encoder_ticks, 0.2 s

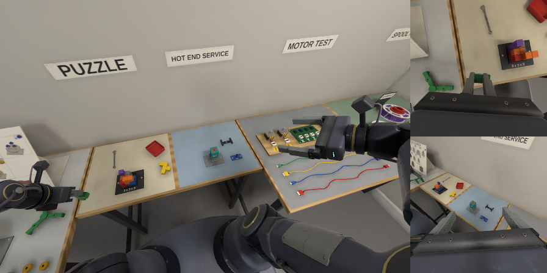R joints 53 -30 -11 115 43 88 68, 258 -341 345, 71 47 -52, 61 -79 12, 110. L joints -71 -21 -94 119 143 -38 -21, 375 395 106, 38 -10 -92, -25 -97 0, 18. Torso joints 501. Base. Camera 45 -21 671, 63 -18 -76, -27 -96 0
2650,1710,1919,3351,2540,3051,2817,110,1241,1813,979,3402,3673,1621,1805,18,501,0,0,2048

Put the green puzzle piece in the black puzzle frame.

2650,1710,1919,3352,2540,3050,2816,110,1213,1755,1061,3350,3680,1486,1691,10,501,0,0,2048
